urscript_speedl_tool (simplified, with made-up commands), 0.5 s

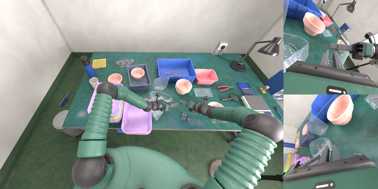R 323 786 468, -38 65 66, 85 53 -3, 13. L 261 774 443, 87 39 30, 47 -50 -72, 17. Base. Camera 918, 0 82 57, 100 0 0

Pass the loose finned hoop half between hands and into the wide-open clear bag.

right: speedl(in_tool([0.053, -0.061, -0.015, 0.29, 0.11, 0.43]), a=5)
right: rq_move(229)
left: speedl(in_tool([0.032, -0.002, 0.026, 0.01, 0.01, 0.00]), a=5)
left: rq_move(216)
set_base([0.000, 0.000, 0.000])
